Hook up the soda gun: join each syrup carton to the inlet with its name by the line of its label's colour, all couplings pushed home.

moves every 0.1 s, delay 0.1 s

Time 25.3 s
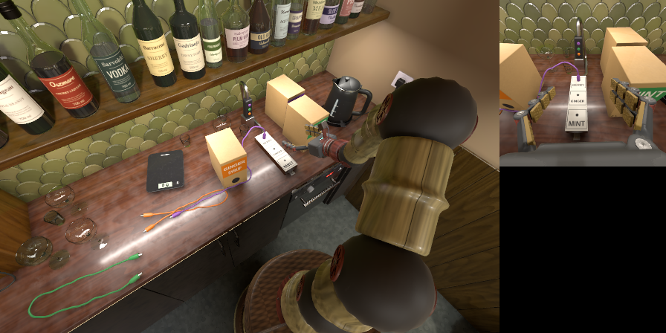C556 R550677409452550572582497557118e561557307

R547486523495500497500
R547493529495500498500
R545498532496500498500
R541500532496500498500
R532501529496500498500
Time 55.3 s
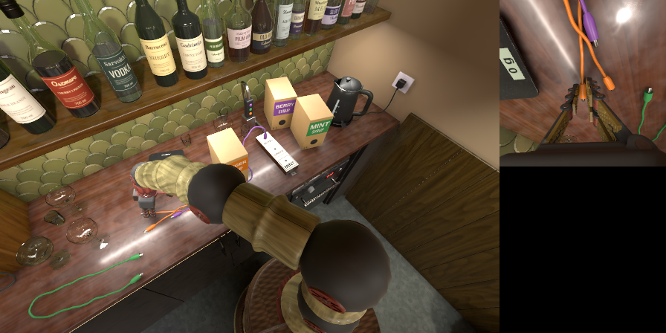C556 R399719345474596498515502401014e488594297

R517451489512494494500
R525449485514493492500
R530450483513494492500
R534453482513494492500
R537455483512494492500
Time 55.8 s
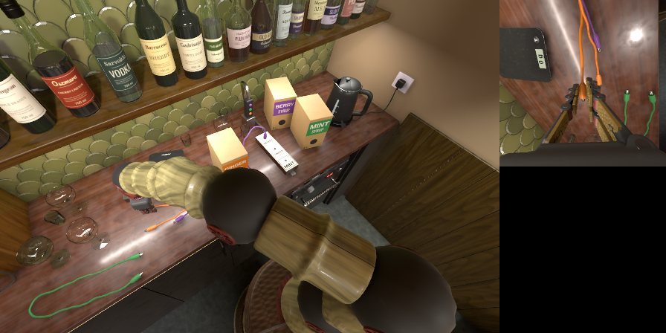C556 R409696339482597516525520405014e498578284

R539456485512494492500
R542458488512494492500e534481475
R544459492512494491500e536485477
R546460497512494491500e536488479
R547461503512495490500
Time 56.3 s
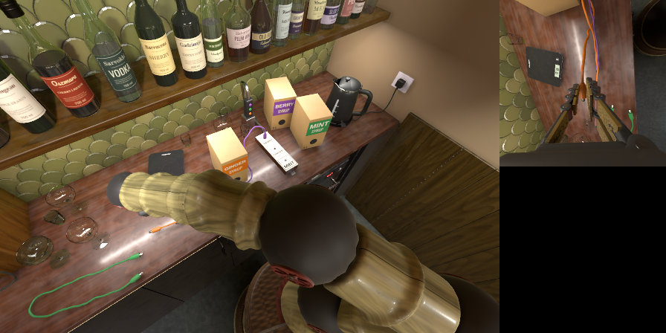C556 R428675334491593535538536415014e518566270

R547463509513495490500
R546464516513495489500
R546467523512496489500
R545470529511496489500
R544473532511496489500e517498492
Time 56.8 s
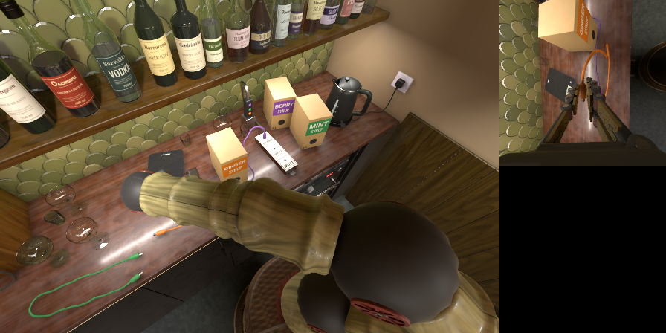C556 R450658341501584554552545427014e535560262

R543476535510496489500e514500493
R543479538510496489500e510500494
R543481540510496489500e507499495
R543484540510496489500e505501495
R544487540509496489500e505504495
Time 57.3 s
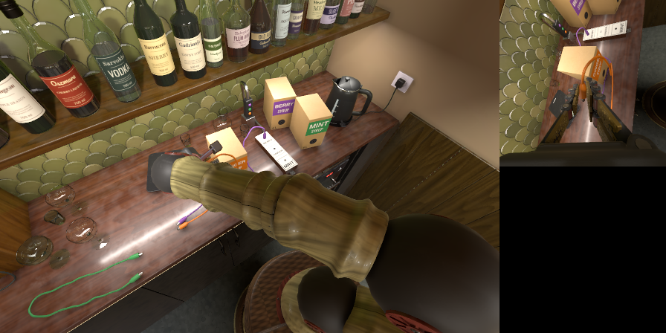C556 R471648359511574567565546439014e543559258

R544489541509495489500
R545494541509495489500
R545497541509496489500
R545503539508497489500e492502506
R544508539508497488500e489502511
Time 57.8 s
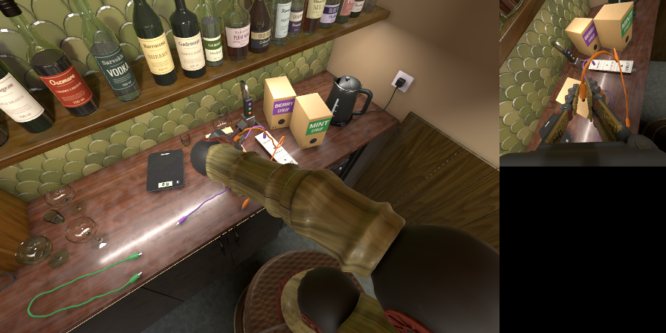C556 R492645380517561577577540451014e544560256

R543513539507498488500e486502516
R542518538506498489500e485503523
R540522537506498490500
R537527536505497490500
R535534533504497490500
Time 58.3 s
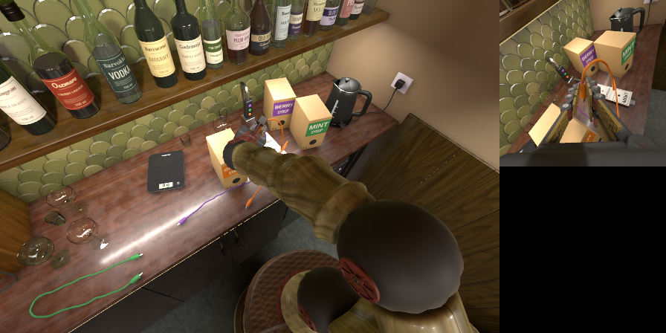C556 R511656399524550583586529458014e538563264

R532536532504498490500
R530540530505498490500
R527543528505498489500
R524546526506497489500
R520548524507498489500
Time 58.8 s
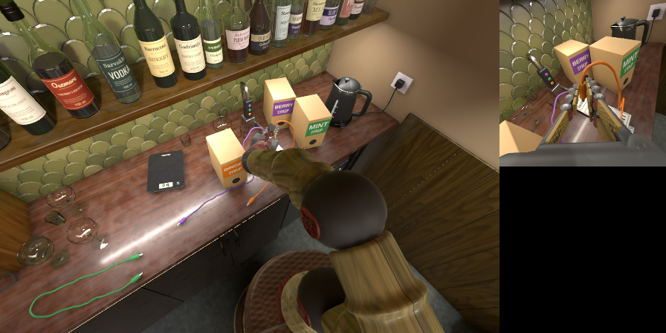C556 R525675414529539587591516463014e532575281

R516550520508499489500
R512549516508500488500
R507544510507501489500
R502537505506502491500
R500525500504502494500
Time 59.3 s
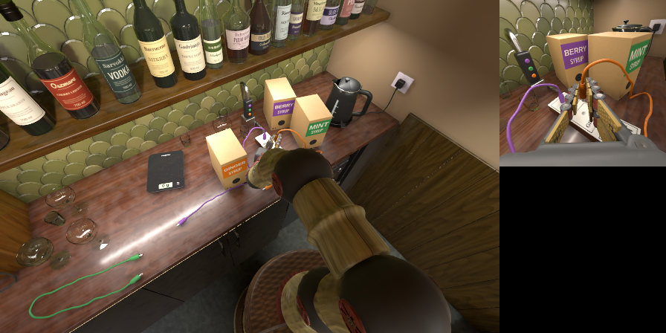C556 R531699423534523591593503464014e525593305

R500515499503502496500
R501505499
hold
R501499499
hold
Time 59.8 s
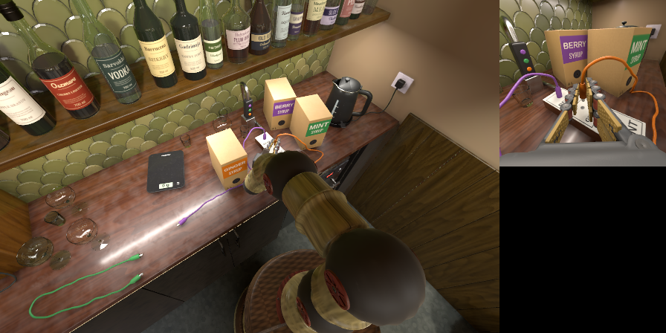C556 R530705423537518591593500462014e522602311

hold
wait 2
R501498500
hold
hold
R501499499
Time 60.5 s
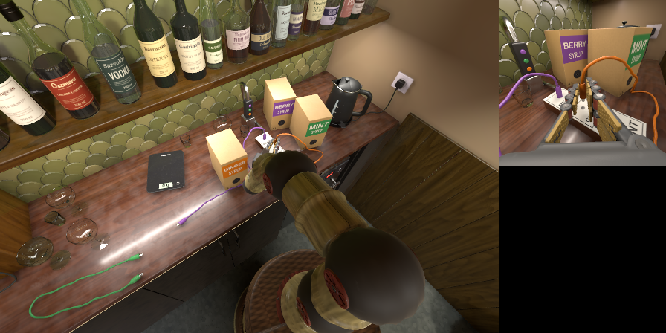C556 R530705423537518591593500462014e522602311

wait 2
R501502499e497504508
R501506500501500500500e495507512
R501510500e494511515
R501512501501500500500e494513514
R501511500501500500500e495511513
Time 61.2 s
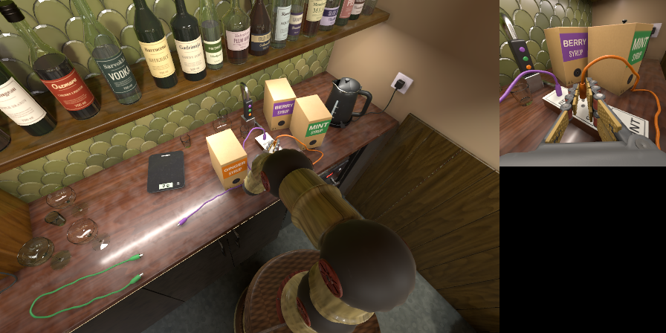C556 R530708424537517591592500462014e521605314

R501509499e496509513
R501507499
R501506499
R501509499499500501500
R502511500498500501500
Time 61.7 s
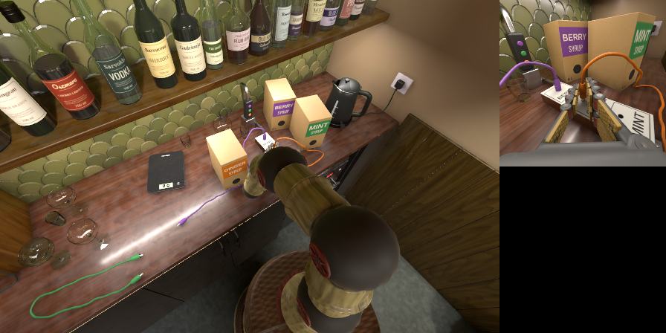C556 R530713424538516591592500462014e519608319

R501510500
R501512500497499501500
R502514500
R502514500
R502517500496500502500
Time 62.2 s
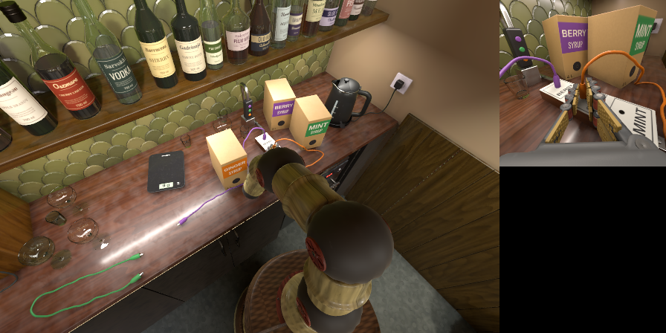C556 R529715425538516591592500462014e518611322

R502518500
R502519500
Re496496516
hold
hold
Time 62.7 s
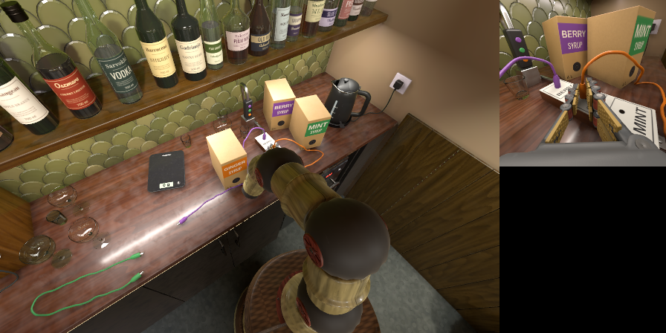C556 R529715427538515591592500461014e517611325

hold
R502517500
R502515500495499502500
R502512500496499501500
R502508500
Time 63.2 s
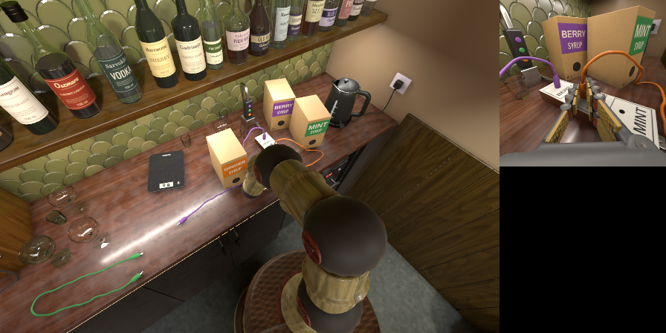C556 R529715426538515591592500461014e517611325

R502505500497499501500
R502502500498499501500
R502499500499499500500
R502498500
hold
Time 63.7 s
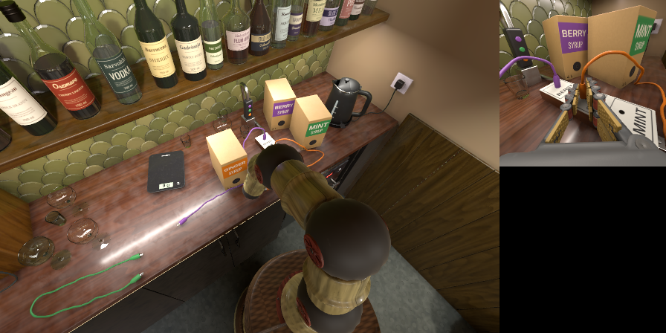C556 R530715424538516591592500462014e518609322

R501497500
hold
hold
R501498500500500500519
hold
hold
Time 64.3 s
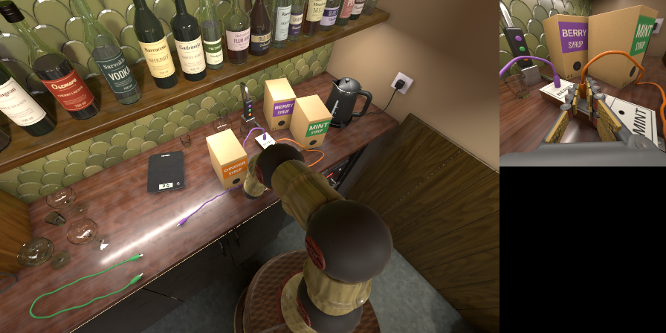C556 R530715424538517591592500462014e518608321

hold
R502498499
hold
hold
R501499499
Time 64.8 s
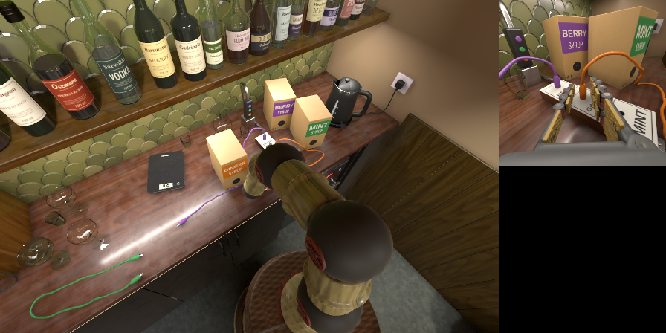C556 R530715424538517591592499462033e518608321

R500499497
R499498493
R497496488501500501500
R496495484
R497494482501500504500
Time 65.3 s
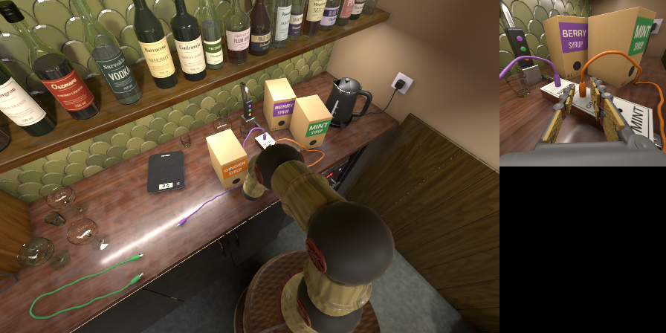C556 R529715421537517591593500462033e518607319

R500493481501501510500
R502489478502503517500
R503486470503505522500
R499484461504508525500
R493481455505511527500
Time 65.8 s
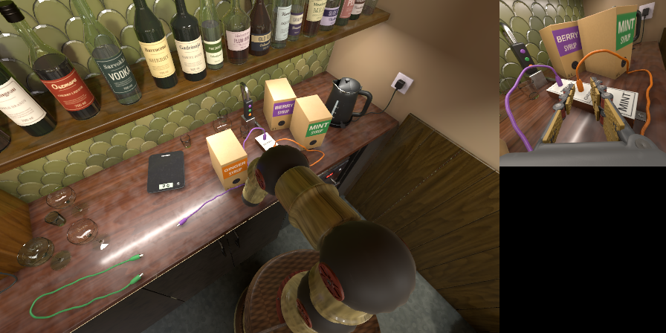C556 R528711410536522591589520460033e518599312

R485483452505514527500
R478486452506515527500
R472491453505516525500
R467496454505516524500
R463499456504516523500
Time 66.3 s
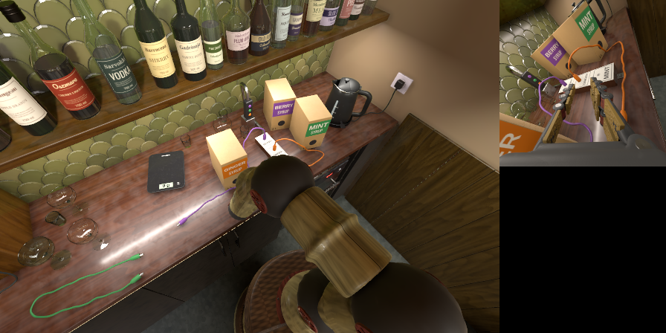C556 R519704388542532585560560447033e514587296

R461501458504515523500
R460502460503515522500
R459503460503515522500
R457502461503514521500
R456501462504514521500
